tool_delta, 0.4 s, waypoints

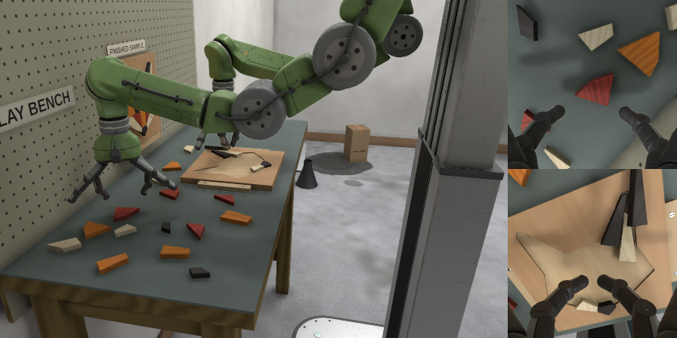R -82 374 1065, 1 100 -1, 49 0 87, 126, tips 18 -103 128, 18 104 128, -18 13 146, -18 -13 146. L -284 393 765, 0 100 0, -97 0 -26, 126, tips 18 103 129, 18 -107 125, -18 -41 147, -18 41 147. Base. Camera 449, 0 39 92, 100 0 0

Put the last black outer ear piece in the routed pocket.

R568526499499501550500t500500500i500500499m500501500r500500501 L500500500t500501499i500500500m500500500r500500500
